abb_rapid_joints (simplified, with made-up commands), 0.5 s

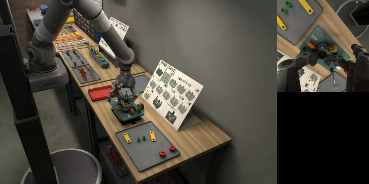R joints 58 35 30 121 -41 38 -145, 441 -232 140, -1 1 -100, -65 76 2, 20, tips 0 -24 158, 30 95 176, 0 19 160, -30 96 176. Torso joints 868. Base. Camera -6 -1231 863, 40 75 -52, 89 -47 1
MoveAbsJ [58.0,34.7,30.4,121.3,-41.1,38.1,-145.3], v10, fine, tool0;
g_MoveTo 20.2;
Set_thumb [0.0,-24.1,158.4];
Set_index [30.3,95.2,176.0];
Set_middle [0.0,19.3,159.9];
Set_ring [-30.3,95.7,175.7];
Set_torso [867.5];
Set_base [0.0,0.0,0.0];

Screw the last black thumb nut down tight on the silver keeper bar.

MoveAbsJ [57.5,35.4,29.7,121.5,-41.5,36.9,-144.3], v20, fine, tool0;
g_MoveTo 5.6;
Set_thumb [0.0,-14.9,153.8];
Set_index [30.3,96.0,176.1];
Set_middle [0.0,5.7,153.2];
Set_ring [-30.3,95.3,175.9];
